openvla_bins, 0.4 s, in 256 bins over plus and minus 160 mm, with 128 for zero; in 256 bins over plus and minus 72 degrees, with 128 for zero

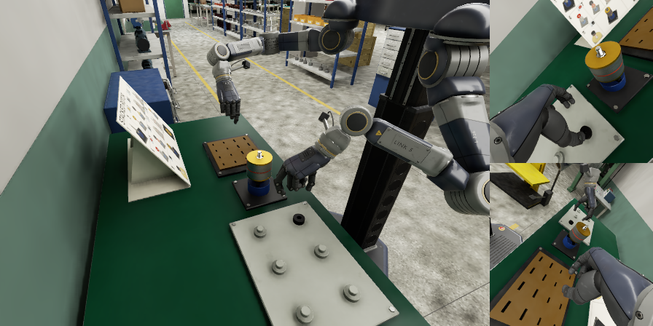R -43 -172 956, 1 82 57, 35 53 -77, 14, tips 15 27 124, 15 67 125, 6 43 74, -10 40 66, -21 39 59. L 139 70 693, 1 82 58, 99 -7 9, 59, tips 15 -7 124, 24 -83 126, 7 -81 125, -10 -40 66, -21 -39 60. Base. Camera 564, -1 -82 -58

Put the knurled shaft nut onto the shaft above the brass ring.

128 128 128 128 128 128 36 128 128 128 128 128 128 128 128 128 128 128 128 128 128 128 140 173 141 128 115 119 125 128 125 128 128 128 128 128 128 128 128 128 128 128 128 128 128 128 128
